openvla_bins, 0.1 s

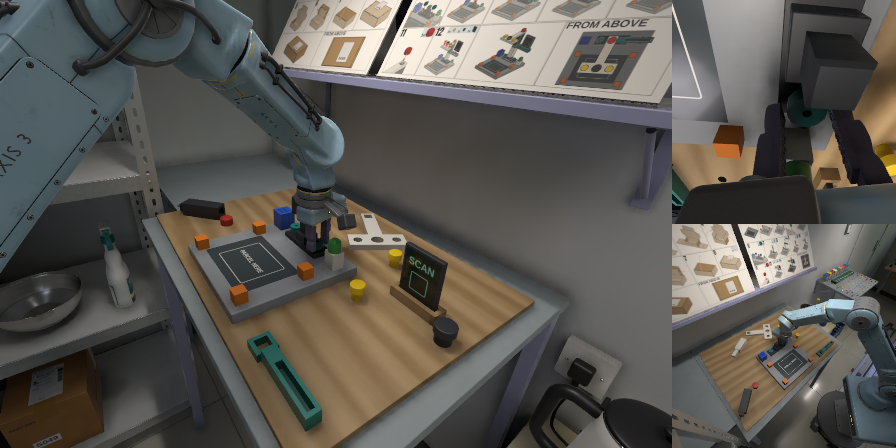R -45 40 656, -5 90 44, 60 -33 73, 31. Camera 392, 5 -89 -44

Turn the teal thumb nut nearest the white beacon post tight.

130 128 128 130 90 109 86
